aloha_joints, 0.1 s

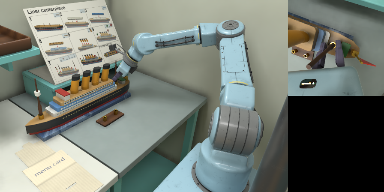R joints 69 69 79 104 120 -46 15, 621 -157 101, 51 28 -82, 48 -88 0, 24. Torso joints 454. Camera -53 577 571, 50 -71 -49, -79 -61 6
[1.201, 1.196, 1.386, 1.812, 2.088, -0.811, 0.260, 0.33, 0.454]

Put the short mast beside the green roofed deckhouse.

[1.201, 1.196, 1.386, 1.812, 2.088, -0.811, 0.260, 0.33, 0.454]
